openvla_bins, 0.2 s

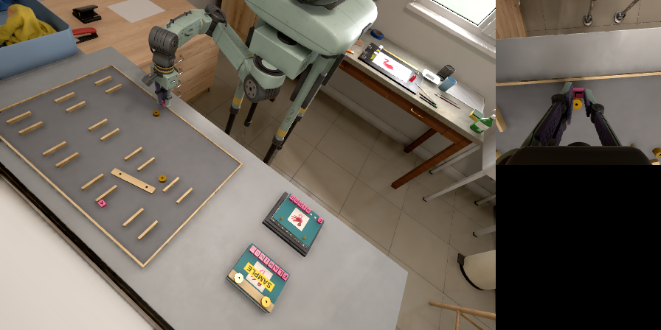R -323 -251 948, -26 53 81, 74 64 -19, 18. Base. Camera 1554, 26 -54 -80

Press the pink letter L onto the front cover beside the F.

152 130 107 125 134 138 1 128 128 128
